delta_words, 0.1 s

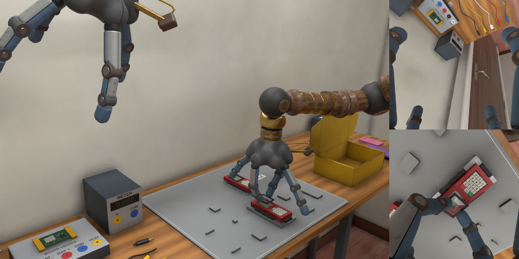R 213 539 943, -1 100 0, -76 -1 -65, 19, tips 0 -19 179, 135 0 167, 0 20 179, -134 0 166. L -203 105 574, -48 87 13, 64 45 -62, 195, tips 0 110 179, 110 0 179, 0 -110 179, -110 0 179. Camera 606, 0 34 94, 100 -1 0

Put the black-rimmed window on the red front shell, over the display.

R right 2 down 9 tipright 1 close 15t500502498i500500500m500497498r500500500 L right 3 up 2 tipaway 0
